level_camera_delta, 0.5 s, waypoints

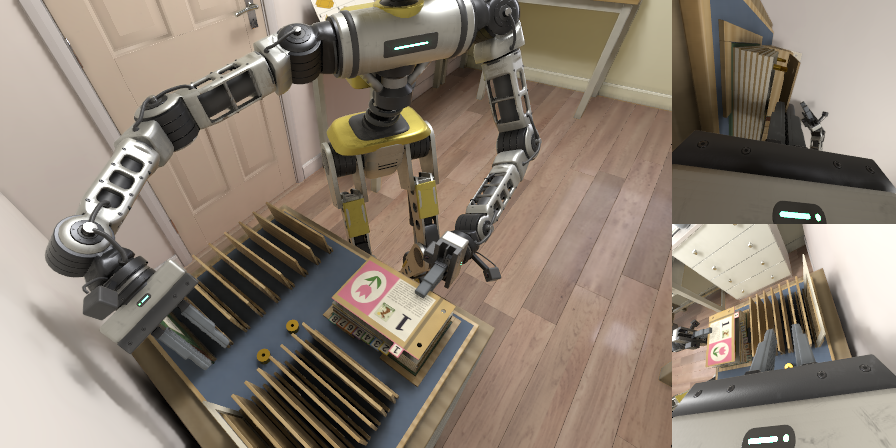R -200 438 208, 67 65 -36, -63 23 -74, 24. L 120 567 368, -65 0 -76, 1 -100 0, 1. Base. Camera 642, -5 71 70, 100 7 0

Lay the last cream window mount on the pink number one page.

R469546469486502507500 L500500500500500500499 B500500500
